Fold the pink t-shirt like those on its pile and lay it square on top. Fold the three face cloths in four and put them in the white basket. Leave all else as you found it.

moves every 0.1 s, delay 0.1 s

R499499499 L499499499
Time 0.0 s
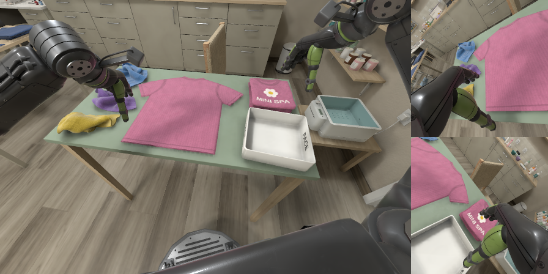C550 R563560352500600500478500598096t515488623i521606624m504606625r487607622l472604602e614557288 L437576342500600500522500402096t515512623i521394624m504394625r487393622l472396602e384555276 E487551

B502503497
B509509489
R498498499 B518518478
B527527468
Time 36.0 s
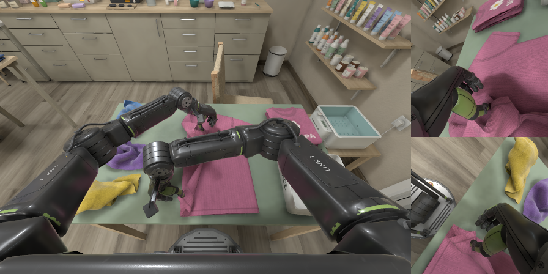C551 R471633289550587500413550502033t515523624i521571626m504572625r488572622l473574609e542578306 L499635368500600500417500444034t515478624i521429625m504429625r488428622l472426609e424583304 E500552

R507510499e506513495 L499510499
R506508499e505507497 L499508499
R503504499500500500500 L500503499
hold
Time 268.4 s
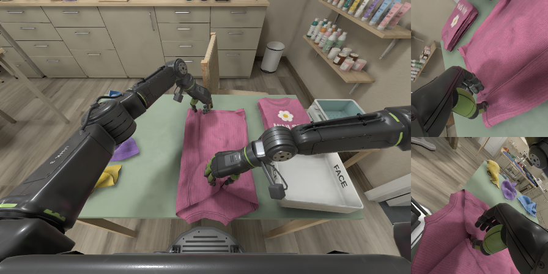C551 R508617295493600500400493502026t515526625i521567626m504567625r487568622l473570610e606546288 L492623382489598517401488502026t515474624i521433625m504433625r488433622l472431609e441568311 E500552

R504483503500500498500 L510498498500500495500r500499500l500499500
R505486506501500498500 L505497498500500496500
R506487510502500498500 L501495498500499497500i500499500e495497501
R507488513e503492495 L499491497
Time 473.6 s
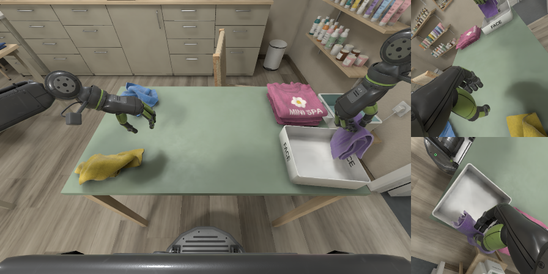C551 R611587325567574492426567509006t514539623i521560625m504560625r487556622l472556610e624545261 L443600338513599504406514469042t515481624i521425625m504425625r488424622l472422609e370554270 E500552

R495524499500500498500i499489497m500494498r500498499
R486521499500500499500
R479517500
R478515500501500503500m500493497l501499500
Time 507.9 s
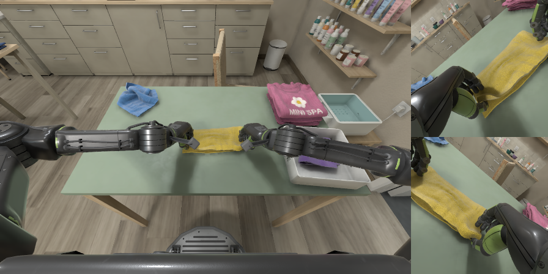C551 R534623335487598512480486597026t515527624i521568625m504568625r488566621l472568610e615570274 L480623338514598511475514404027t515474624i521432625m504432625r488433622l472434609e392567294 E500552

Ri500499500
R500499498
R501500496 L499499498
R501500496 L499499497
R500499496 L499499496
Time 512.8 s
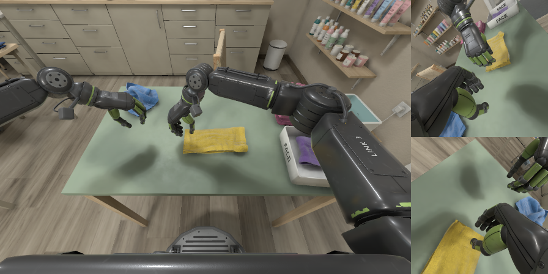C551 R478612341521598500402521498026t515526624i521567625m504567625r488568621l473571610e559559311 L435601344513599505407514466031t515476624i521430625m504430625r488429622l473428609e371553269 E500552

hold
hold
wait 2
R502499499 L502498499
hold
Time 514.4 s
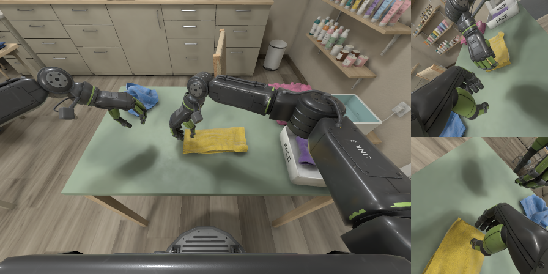C551 R478619341521598500402521498026t515526624i521567625m504567625r488568621l473571610e559563310 L435601344513599505407514466031t515476624i521430625m504430625r488429622l473428609e371553270 E500552

R501509499
hold
R501499499501500500500
hold
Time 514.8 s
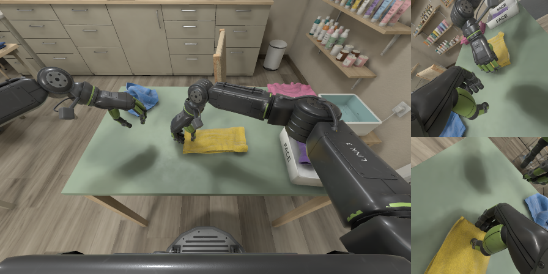C551 R478624341521598500402521498025t515526624i521567625m504567625r488568621l473571610e559566310 L435601344513599505407514466031t515476624i521430625m504430625r488429622l473428609e371553270 E500552

Rm500501500
hold
R501500499
R501501499m500502501
R501502499
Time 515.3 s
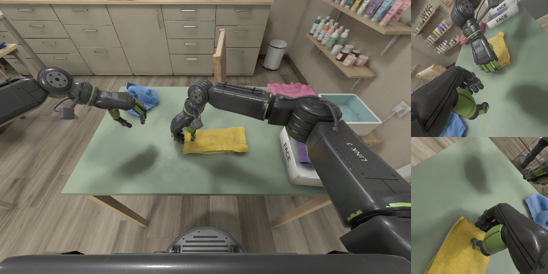C551 R478624341521598501402521498025t515526624i521567625m504567625r488568621l473571610e559566310 L435601344513599505407514466031t515476624i521430625m504430625r488429622l473428609e371553270 E500552

R502502499
hold
hold
hold
R502503499499500505500i500500501m499503502
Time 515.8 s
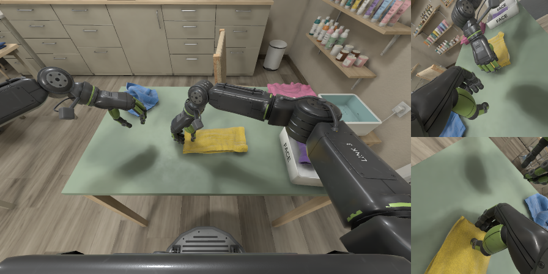C551 R478624341520598501402520498025t515526624i521567625m504567625r488568621l473571610e559566310 L435601344513599505407514466031t515476624i521430625m504430625r488429622l473428609e371553270 E500552

R503504499499500510500
R503503499499500508500
R503502499i500502500
Ri500502500m500499499 L501499500
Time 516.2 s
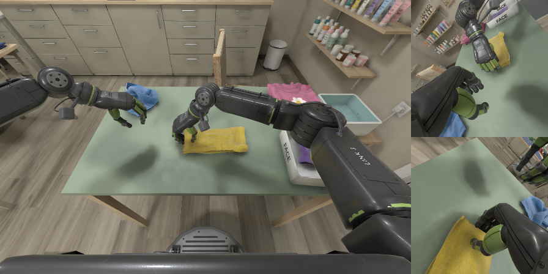C551 R478625341510599500401510497026t515526624i521566626m503569626r488568621l473571610e563569309 L435601344513599505407514466031t515476624i521430625m504430625r488429622l473428609e370553270 E500552

hold
Ri500501500m501498499r500497500l500496500
Rt501507499i500497500m501496499r500494500l500493500
R503501499t501515496i500492498m501494498
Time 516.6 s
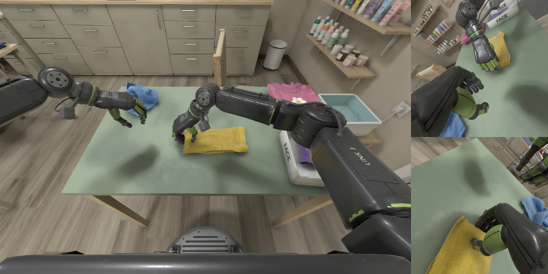C551 R478625341510599500401510497026t515526624i521566625m504568626r488567621l472570610e563570308 L435601344513599505407514466031t515476624i521430625m504430625r488429622l473428609e371553270 E500552

R503502499t502524493i500488497m500493498
R503502499t502522492i499489496m500493498r500497500l500497499
Ri499492498
R502501499t501512495i499491498m500495499r500497500l500497500
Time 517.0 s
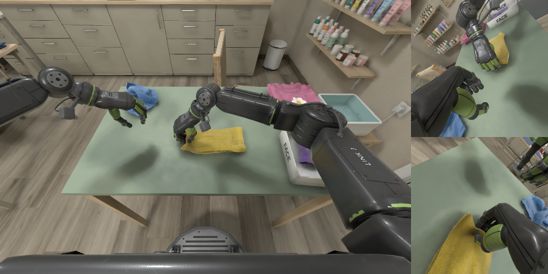C551 R479625341511599500401511498003t516541621i521560623m504561624r488561621l472563609e563570308 L435601344513599505407514466031t515476624i521430625m504430625r488429622l473428609e371553270 E500552

R502501499t502512495
R503502499t502513495i500490497m500496499r500497500l500497500
Rt502514495i500489497m500495499r500497500l500497500
R503502499r500497500
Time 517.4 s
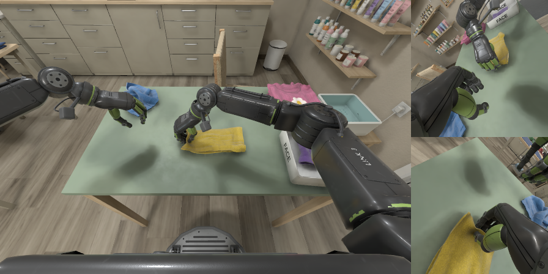C551 R479626341510599500401510497002t516542621i520559624m504559624r488558622l472560609e564570308 L435601344513599505407514466031t515476624i521430625m504430625r488429622l473428609e371553270 E500552

R504502499t502515494i500488496r500497500l500498500
Rm500494498l500498500
Rt502516493r500498500
Ri499487496
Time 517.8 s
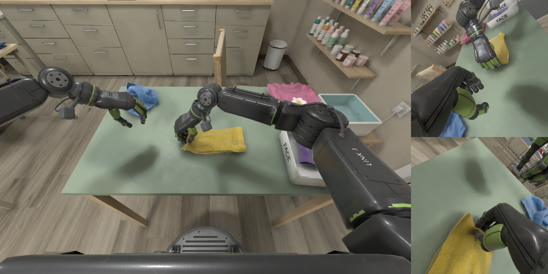C551 R479625341510599500401510497001t516542621i521559625m504558624r488555622l472557609e564570308 L435601344513599505407514466031t515476624i521430625m504430625r488429622l473428609e371553270 E500552

Rl500499500
Rr500499500
Rt502517493m501494498l500499500
Ri500487495r500499500
Rr500499500l501499500
Ri499486495m500493498r500499500
R501498499500500500500r500499500
R503494499t502518492m500493497r500499500l500499500
R505491499r500499500
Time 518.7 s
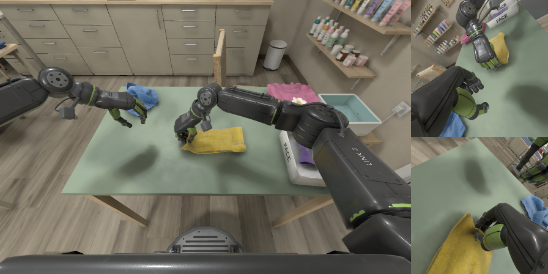C551 R479625341510599500401510497000t516542622i521558625m504557625r488553622l473555609e564570308 L435601344513599505407514466031t515476624i521430625m504430625r488429622l473428609e371553270 E500552

R506486499i500486495m500494497r500499500l500499500
R505483499
R504482499
R503484498i499485494r500499500l500499500
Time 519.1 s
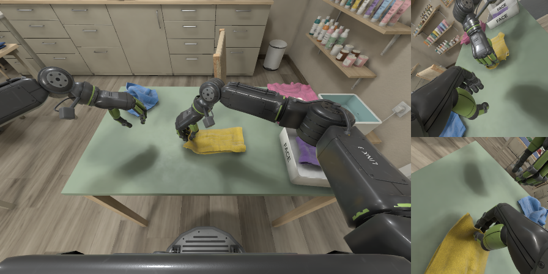C551 R481620341510599500401510497000t516542622i521558625m504556625r488552622l473554609e566567308 L435601344513599505407514466031t515476624i521430625m504430625r488429622l473428609e371553270 E500552

R502490499t502519492
hold
hold
Rm501493497
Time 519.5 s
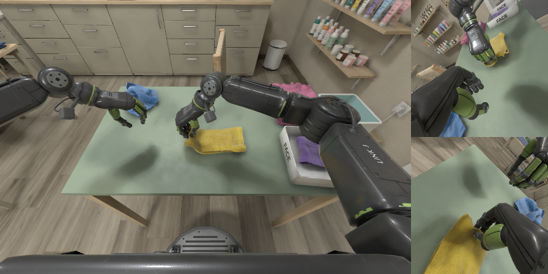C551 R482616341510599500401510497000t516543622i521558626m504556625r488551622l473553609e567565308 L435601344513599505407514466031t515476624i521430625m504430625r488429622l473428609e371553270 E500552

R502498499
R504495499
R507491499500500502500
R512487499500500503500
R517484499500500504500
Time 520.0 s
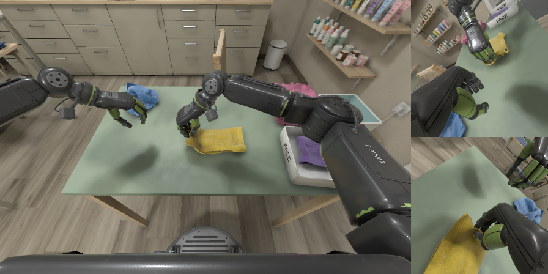C551 R483614341509600500400509497000t516543622i521558626m504556625r488551622l473553609e569565308 L435601344513599505407514466031t515476624i521430625m504430625r488429622l473428609e371553270 E500552

R520483500500500506500
R522485500500500508500
R524488501500500509500e526502490
R526490501500500509500
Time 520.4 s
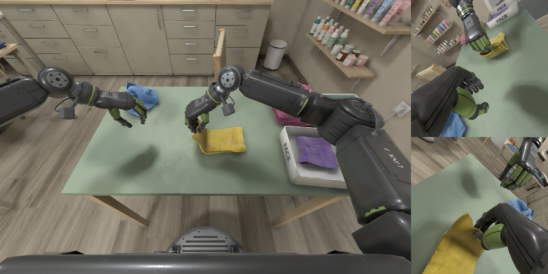C551 R490608341502600500400502497000t516543622i521558626m504556625r488551622l473553609e579565305 L435601344513599505407514466031t515476624i521430625m504430625r488429622l473428609e371553270 E500552

R527494500499500509500
R528498500499500509500
R528499500500500509500
R528500500500500509500
